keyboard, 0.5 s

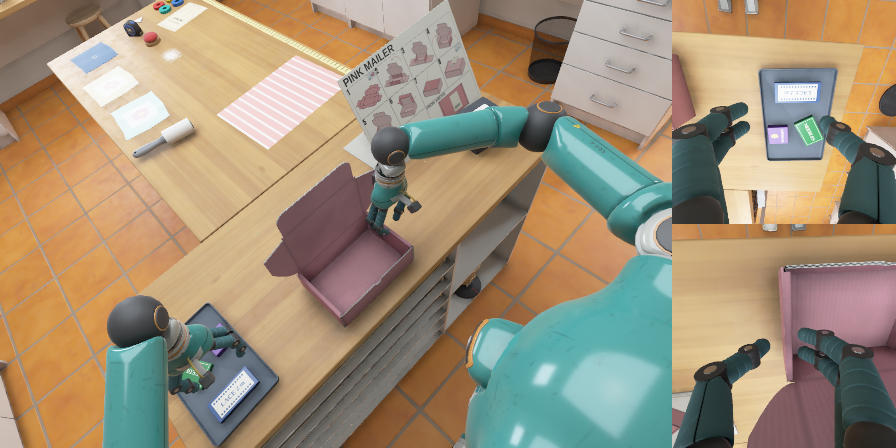R -10 764 505, -7 100 -6, -73 -9 -68, 30, tips 0 -24 145, 12 23 146, -12 23 146. L -347 681 172, 0 100 -1, -73 -1 -68, 79, tips 0 49 145, 12 -47 147, -12 -47 147. Base. Camera 1697, -15 82 55, 98 18 0

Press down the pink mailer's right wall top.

R> d9 f12 w8
